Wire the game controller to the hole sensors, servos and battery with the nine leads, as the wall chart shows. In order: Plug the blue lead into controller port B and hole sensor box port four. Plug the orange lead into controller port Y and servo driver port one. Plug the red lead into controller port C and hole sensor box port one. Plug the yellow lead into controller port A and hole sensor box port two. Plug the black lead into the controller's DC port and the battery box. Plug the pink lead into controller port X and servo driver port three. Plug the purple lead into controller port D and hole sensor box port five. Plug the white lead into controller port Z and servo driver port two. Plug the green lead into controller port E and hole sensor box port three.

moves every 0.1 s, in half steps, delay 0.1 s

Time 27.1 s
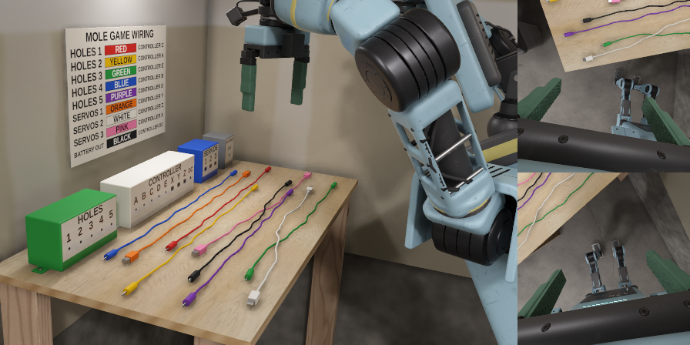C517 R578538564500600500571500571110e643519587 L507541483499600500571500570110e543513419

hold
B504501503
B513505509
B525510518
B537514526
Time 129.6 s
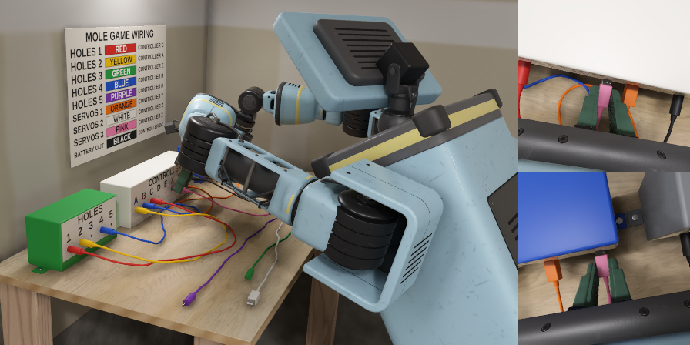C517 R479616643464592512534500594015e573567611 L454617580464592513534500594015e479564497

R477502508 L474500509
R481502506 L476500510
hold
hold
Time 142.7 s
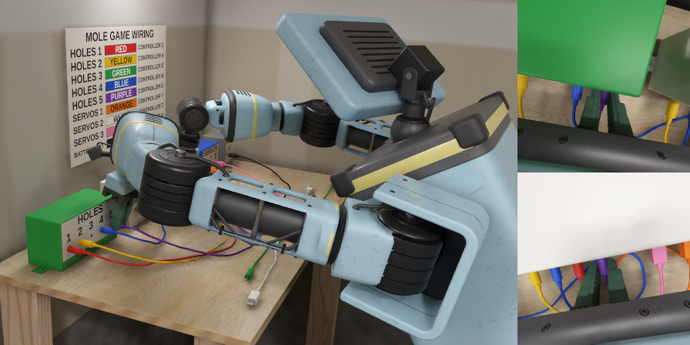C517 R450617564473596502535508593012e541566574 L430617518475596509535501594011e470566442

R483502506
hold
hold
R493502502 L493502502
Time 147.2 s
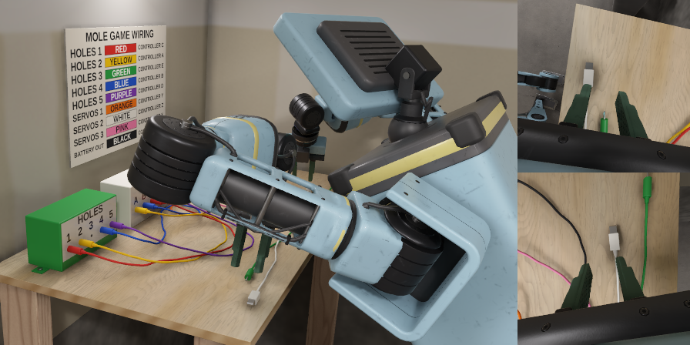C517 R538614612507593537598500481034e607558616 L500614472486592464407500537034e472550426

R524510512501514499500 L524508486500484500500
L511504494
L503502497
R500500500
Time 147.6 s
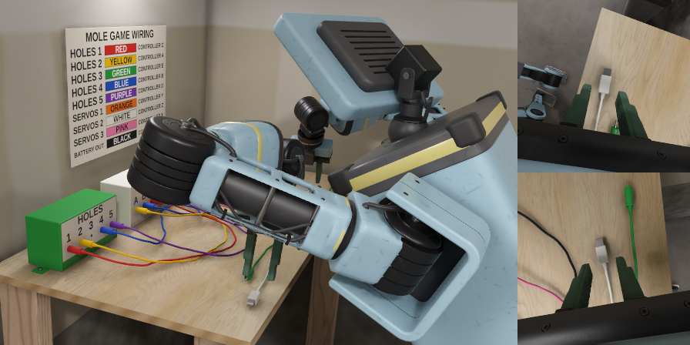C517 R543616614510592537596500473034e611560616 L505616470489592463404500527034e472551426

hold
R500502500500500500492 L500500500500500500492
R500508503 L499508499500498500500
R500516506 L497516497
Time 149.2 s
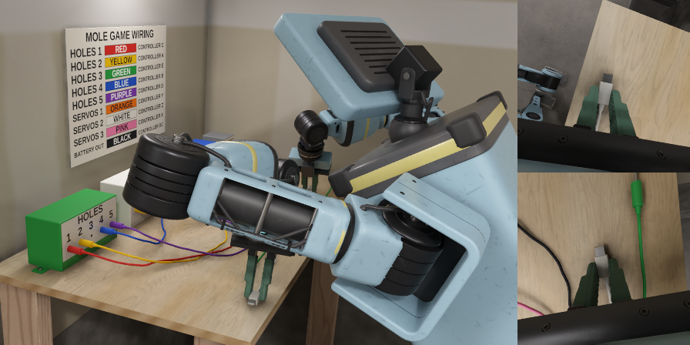C517 R544625618510592538597500474015e612564617 L503625467490592462403500526015e470556424

hold
hold
R499490499 L497492500
R497478500 L497480500
R492462500500496500500e496480496 L495464506500502500500
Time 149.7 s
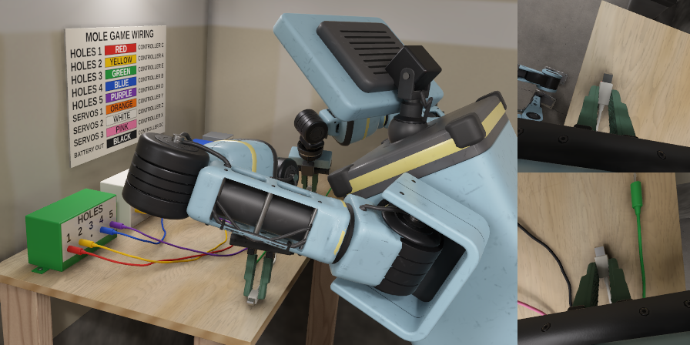C517 R543624618510592537597500474015e612564617 L503623467490592462403500526015e470555424

R483454501500490500500 L488454513500508500500
R460456501500482500500 L470456526500518500500
R442464503501474499500 L455464540499526501500
R429472502501466499500 L445472550499530501500
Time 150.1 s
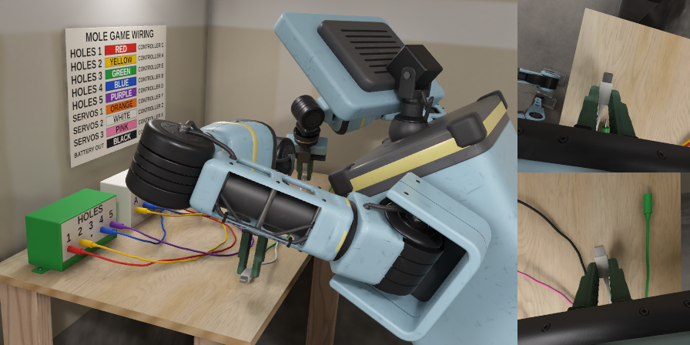C517 R537614618506592538599500484015e610560616 L498614471487592464406500535015e472551424

R424476502500464500500 L442476556500534500500e504492523
R421476503500464503500e456482489 L441478557500536500500e504492523
R424478500500462503500e457482487 L442478558500536503500e502496527
R431482495500462500500 L451484564501534501500e505490532
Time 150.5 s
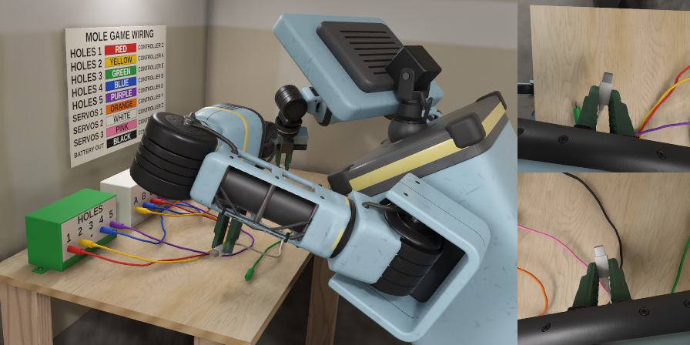C517 R520609618496592539599500511015e600556614 L485609483478592468418501558015e472550429

R440490488500462500500 L463490569500534500500e513478542
R450496480501462501500 L476496576500536500500e514482552
R455502475501464501500 L484502581501536501500e512496558
R457504473500464500500 L487504584501536501500
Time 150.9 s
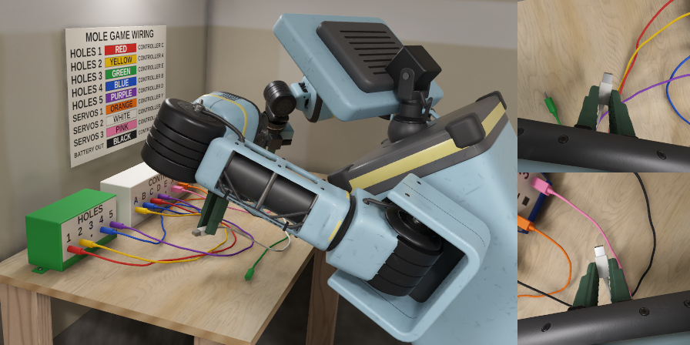C517 R508607615485592536592500539015e592554612 L478607499471592475436501577015e474547438

R458504472500462500500 L490506584500536500500
R461504472499462501500 L491506585500536500500
R461504472499464501500 L491504585501534501500
R459504470500464500500 L491504585501534501500
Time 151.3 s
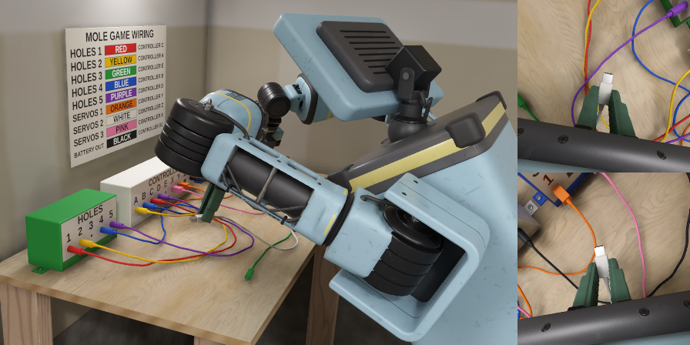C517 R499608609475592530577500564015e588555611 L475608517465592483459501591015e477549451

R461506469500462500500 L489506585501536499500
R461506469500462500500e480500492 L489506585501536499500
R459504470500464500500 L491504585501536501500
R461502472500464500500 L493504584501536501500
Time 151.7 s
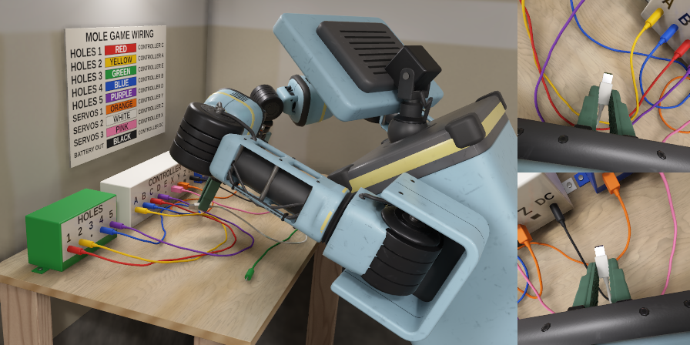C517 R490609602468592522556499583015e583556610 L472609536462592493485501599015e481552463

R462506470500464500500 L491506582500534500500
R462508476500464500500 L487510573500532500500
R464510483499466501500 L485512557503532500500
R473510491499476501500 L484512534503524500500
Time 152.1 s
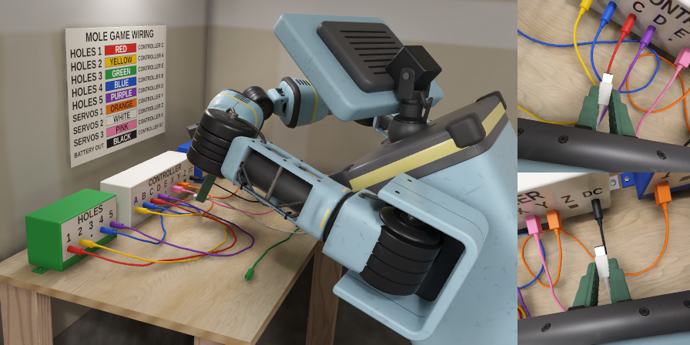C517 R481611596464592513531499595015e578558608 L470611552462592503511501599015e486556474

R481510496500486500500 L488510516501514501500
R492506500500492500500 L495506506500508500500
hold
hold
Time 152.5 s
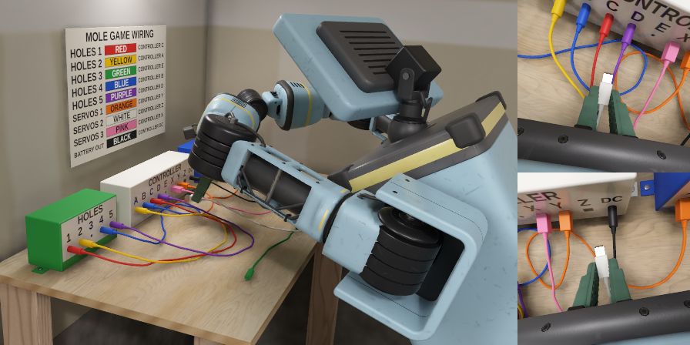C517 R478612595462592508521500598015e575561607 L467613556462592508521501598015e487559475

hold
L499500499 B501499499
B509496491
B523490478
L497504506 B536484466
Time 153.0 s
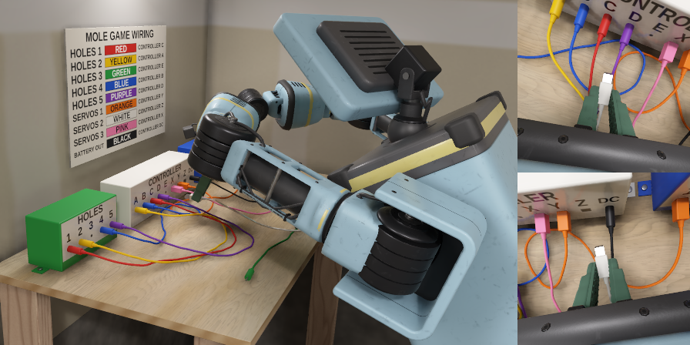C517 R479612597462592509522500597015e575561609 L468612557462592508522500598015e486559477

B542481460
B540482462
B530487471
B514494486
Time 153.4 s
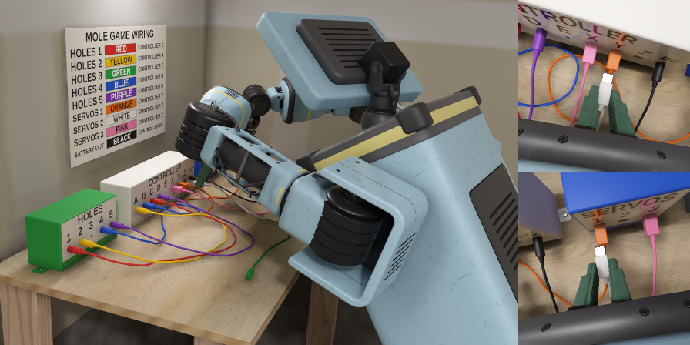C517 R482613626463592513533500594015e581561626 L467613588463592512532501595015e477559505

hold
hold
hold
hold
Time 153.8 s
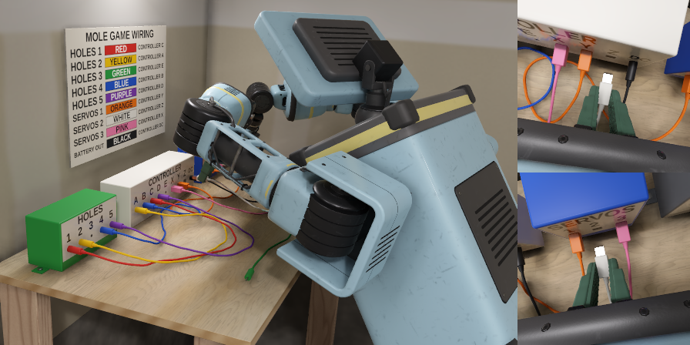C517 R484612631463592514535500594015e582561629 L468612593463592513535500594015e475559511

hold
hold
hold
hold
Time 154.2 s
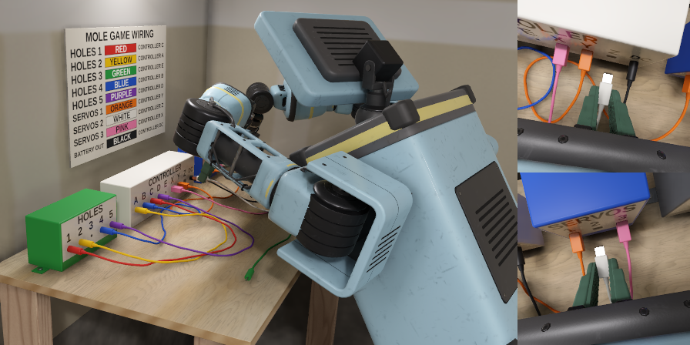C517 R484612631464592514535500594015e582561629 L468613593464592513535501594015e475559511

hold
R493506503 L493504503
R485512507 L487510505
R479518510 L480516508
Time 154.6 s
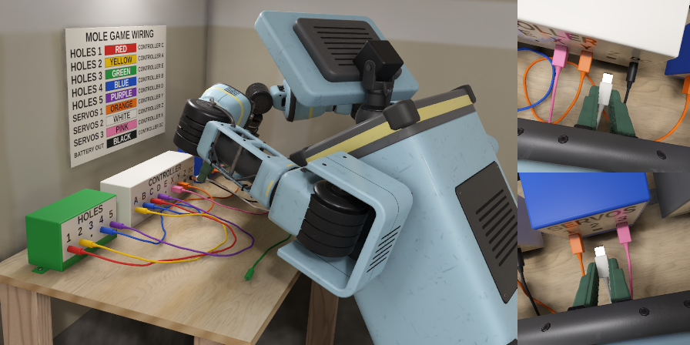C517 R483613631464592514535500594015e581561629 L467613594463592513535501594015e475559511

R475518512 L478520511501502498500
R476514513 L478514511
R479508510498500499500 L479506510
R477502508 L479502510
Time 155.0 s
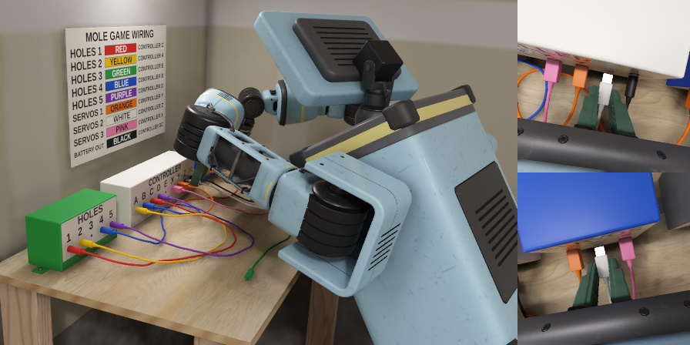C517 R479617634464592514535500594015e577564627 L463616596464593513535500594015e475562512

R476500510 L476500510
R473502511502500501500 L472500512
R476502510 L473500511
R480502508
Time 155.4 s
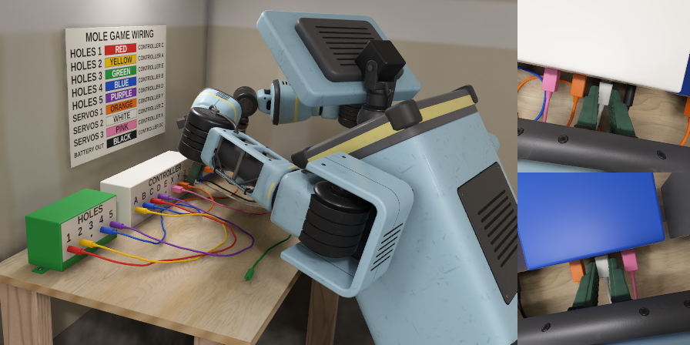C517 R475616635465593513535500594015e572565625 L459616597466593513535500594015e477563514

L483500507
hold
hold
R493502503 L493502503
R503502499 L503502499
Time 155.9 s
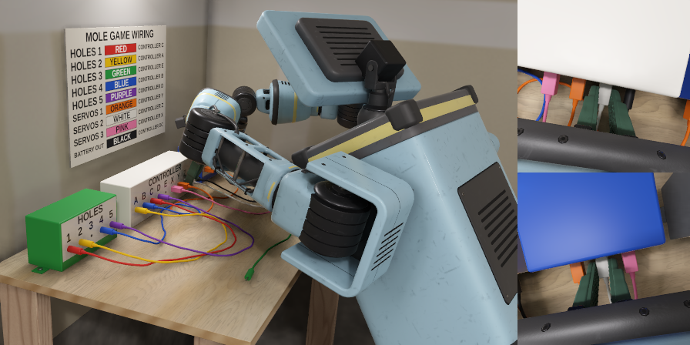C517 R475616635466593513535500594015e571565625 L459616597465593513535500594015e477564514

R504502498 L504500498
hold
hold
R501500498498500499510 L501500498500500500510
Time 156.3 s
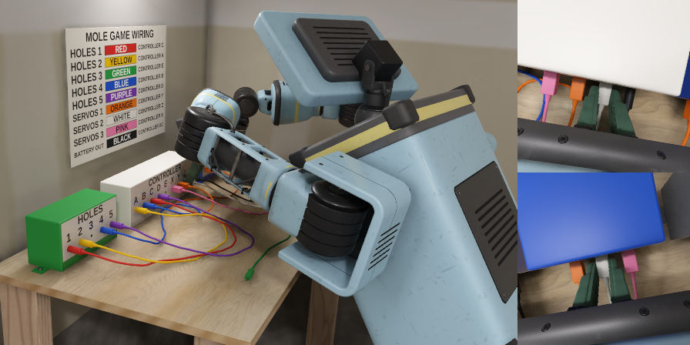C517 R475617635464592513535500594015e573565626 L459617597464592514535500594015e476563513

hold
R503500500500500500500
hold
R500498500 L503498499
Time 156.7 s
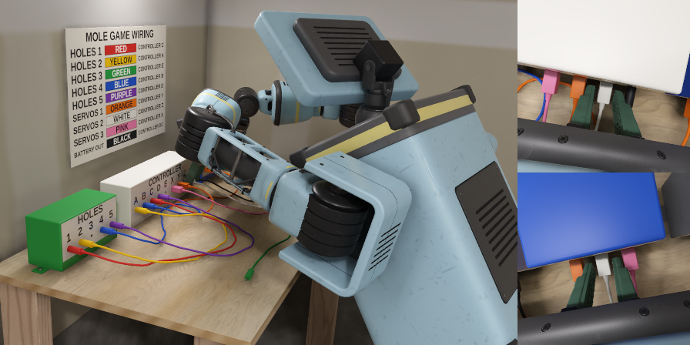C517 R475617635464592513535501594025e573565626 L459617597464592514536500593025e476563513

R503488499 L503488499
R506476499e506482499 L506476499
R509462497 L509464497
R512454494 L513456495
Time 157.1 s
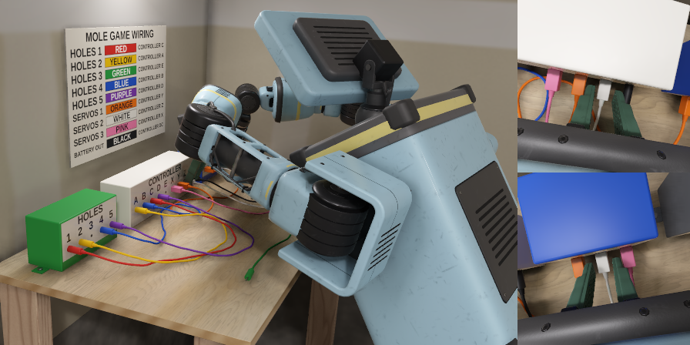C517 R476613635464592513535500594025e574563626 L460613597464592514536500593025e476561513

R516464494 L515464493
R515478496 L515478493
R509490497
L503498499
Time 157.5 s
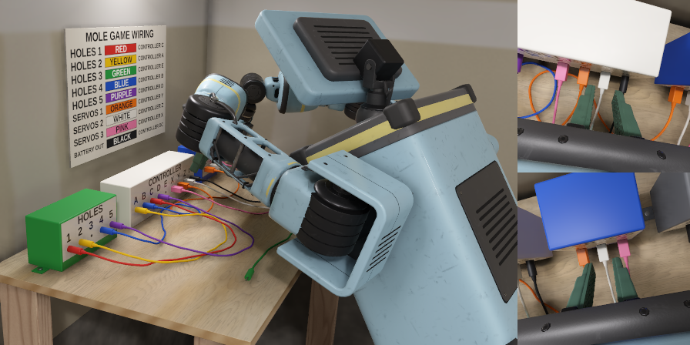C517 R479606633464592513535500594025e577560627 L463606595464592514536500593025e476557512

hold
hold
B498502502
B493508509
B487516518
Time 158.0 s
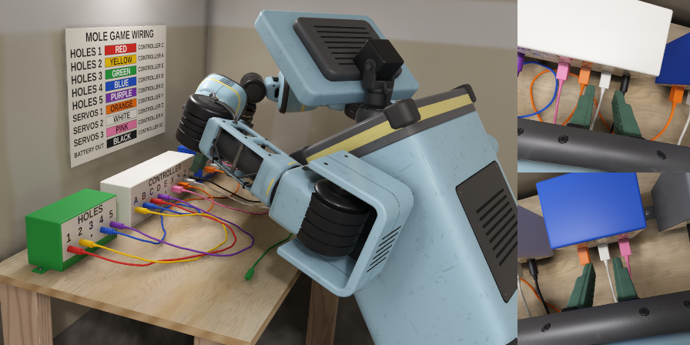C517 R479606632464592513535501594025e577559626 L463606594464592513535500594025e476557511

L499498494500500500500 B481523525
B477528529
B476529531
B478526529
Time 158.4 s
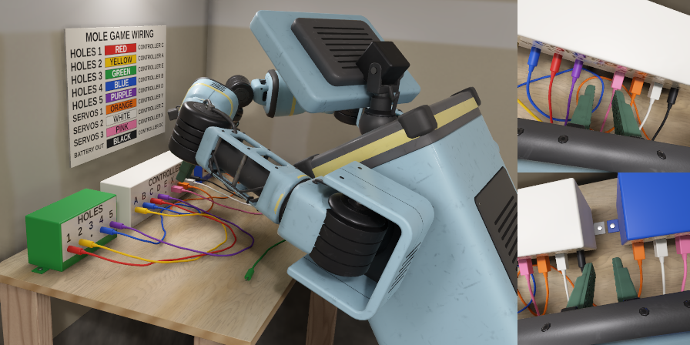C517 R469606609463592510527500596025e568559613 L456606570463592510528500596025e476557492

B482521524
B488514516
B495506507
hold
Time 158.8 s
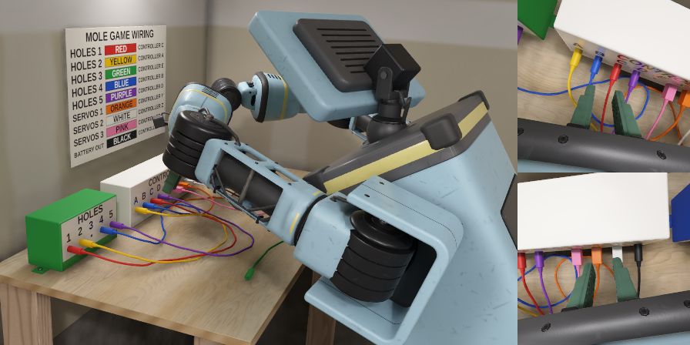C517 R462606590463592508521500598025e559559599 L451606550463592509521500598025e477557471

hold
R511502505500506500509 L504502496500496500509 B500500500
R524500506500512500500 L511500483500490500500
R543500516499520499500 L519500471501480499500
